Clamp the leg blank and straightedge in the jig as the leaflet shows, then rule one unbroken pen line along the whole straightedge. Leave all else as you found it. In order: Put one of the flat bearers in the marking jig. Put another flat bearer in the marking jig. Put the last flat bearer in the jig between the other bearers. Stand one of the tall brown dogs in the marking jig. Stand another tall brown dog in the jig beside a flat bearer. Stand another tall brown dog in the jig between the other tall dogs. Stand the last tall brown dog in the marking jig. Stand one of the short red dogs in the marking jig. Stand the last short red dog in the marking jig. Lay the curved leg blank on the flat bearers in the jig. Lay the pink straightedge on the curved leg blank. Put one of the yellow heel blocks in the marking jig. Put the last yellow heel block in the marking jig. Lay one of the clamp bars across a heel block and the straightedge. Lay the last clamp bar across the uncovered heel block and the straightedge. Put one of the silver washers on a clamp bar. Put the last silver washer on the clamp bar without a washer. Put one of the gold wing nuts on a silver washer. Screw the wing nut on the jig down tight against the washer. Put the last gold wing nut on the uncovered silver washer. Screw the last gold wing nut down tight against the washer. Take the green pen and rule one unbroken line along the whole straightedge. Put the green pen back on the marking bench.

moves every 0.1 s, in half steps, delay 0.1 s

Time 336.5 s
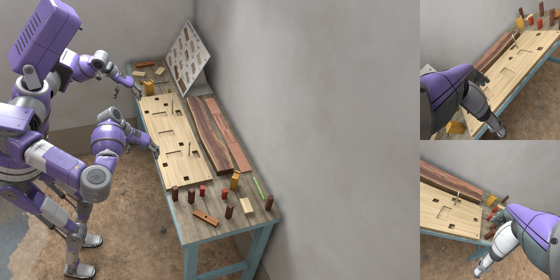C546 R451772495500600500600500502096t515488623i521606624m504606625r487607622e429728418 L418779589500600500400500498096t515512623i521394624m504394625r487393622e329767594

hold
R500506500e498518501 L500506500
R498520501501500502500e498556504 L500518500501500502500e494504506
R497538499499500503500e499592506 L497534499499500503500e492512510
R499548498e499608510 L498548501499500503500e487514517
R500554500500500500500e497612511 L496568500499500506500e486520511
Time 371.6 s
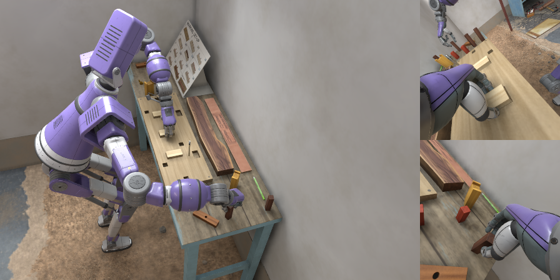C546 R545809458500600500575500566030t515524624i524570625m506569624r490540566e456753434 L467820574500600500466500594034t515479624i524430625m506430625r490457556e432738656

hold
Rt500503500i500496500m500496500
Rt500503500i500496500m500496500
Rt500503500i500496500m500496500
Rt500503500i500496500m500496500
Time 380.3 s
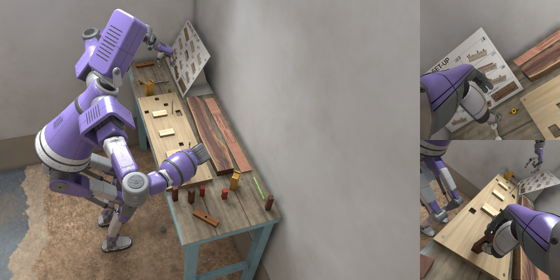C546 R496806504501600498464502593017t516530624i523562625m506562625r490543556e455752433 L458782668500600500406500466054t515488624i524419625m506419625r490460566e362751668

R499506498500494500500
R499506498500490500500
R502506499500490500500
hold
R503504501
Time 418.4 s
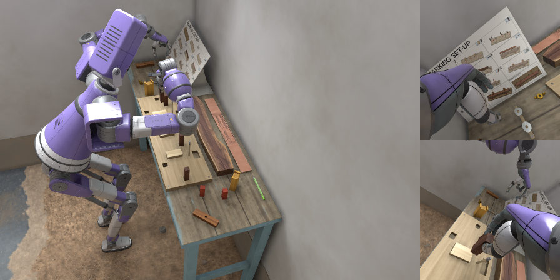C546 R456778615500600499471501596017t515530624i523561625m506562625r490542556e493751528 L449781694499600500406500466054t515488624i524419625m506419625r490460566e358756666

R463522605502494499500e461482590
R466538598503494501500e462470575
R469552592503496501500e462466563
R478566572503496501500e466486551
R487570548e476512534
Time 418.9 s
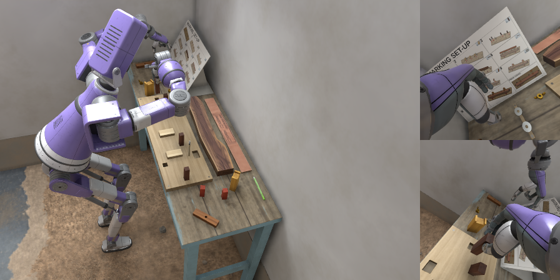C546 R447789639500600499466501594017t515530624i523561625m506562625r490542556e483745548 L448781694500600500406500466054t515488624i524419625m506419625r490460566e358756666

R496560524
R499542510
R501522502
hold
R502500499
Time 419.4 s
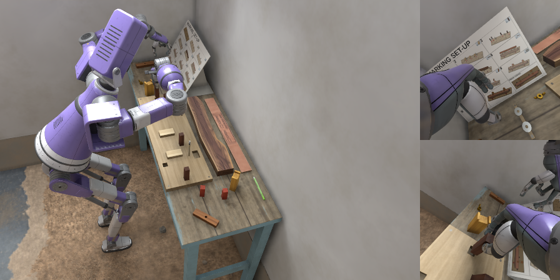C546 R446798642500600500465500594017t515530624i523561625m506562625r490542556e481750550 L449781694500600500406500466054t515488624i524419625m506419625r490460566e358756666

hold
R502500499
R500504500
R500508500
R501510502499500503500
R501512502
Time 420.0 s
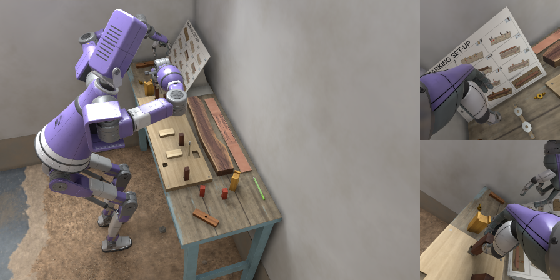C546 R446799642500600500466500594017t515530624i523561625m506562625r490542556e481751550 L449781694500600500406500466054t515488624i524419625m506419625r490460566e358756666

R500512500
R500512500
R500510500
R500510500
R500510500
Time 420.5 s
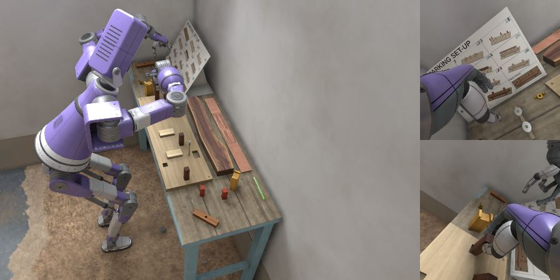C546 R447802643499600500466500594017t515530624i523561625m506562625r490542556e481753550 L449781694500600500406500466054t515488624i524419625m506419625r490460566e358756666

R500512500
R500512500
R500512500
R500510500
R500510500
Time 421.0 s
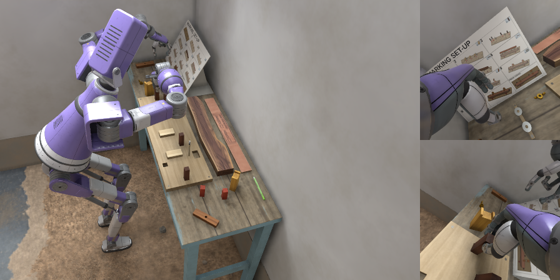C546 R447805643499600500466499594017t515530624i523561625m506562625r490542556e481755550 L449781694500600500406500466054t515488624i524419625m506419625r490460566e358756666

R500510500
R500510500
R500508500
hold
hold
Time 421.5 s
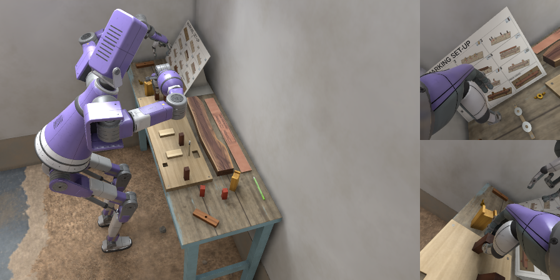C546 R446807643499600500466499594017t515530624i523561625m506562625r490542556e481756550 L449781694500600500406500466054t515488624i524419625m506419625r490460566e358756666

R500500500t502516495i499491497m499492497r500501500
Rt501505499i500497499m500497499r500501500
R500498500t500499500i500501500m500501500r500499500
R500496500t500499500i500501500r500499500
R502482499t500499500i500502500m500502500
R504462495498502501500t500498500i500502500m500502500e505476497
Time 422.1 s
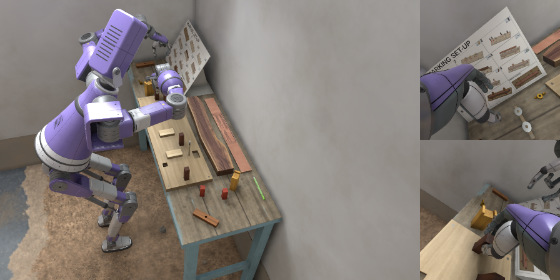C546 R447806642499600500466499594021t515527624i523563625m506563625r490542556e481755550 L449781694500600500406500466054t515488624i524419625m506419625r490460566e358756666

R514440480498506501500t500495500i500507500m500506500r500500502e518458480
R525428464500512500500t500490500i500512500m500512500r500499505
R542436442500518500500t500492500r500499505
R553448423500524500500i500506500r500499506
R564464409500530500500r500499505e549468400
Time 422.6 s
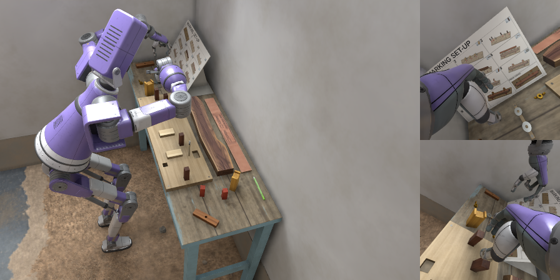C546 R454790631499600500478499598043t515518624i523575625m506576625r490541562e489745538 L448781694500600500406500466054t515488624i524419625m506419625r490460566e358756666

R565480406500530500500e541474398
R568492404498530501500e534486395
R567498403498530501500r500500501e525490395
R568502404498530501500
R569500402497532499500
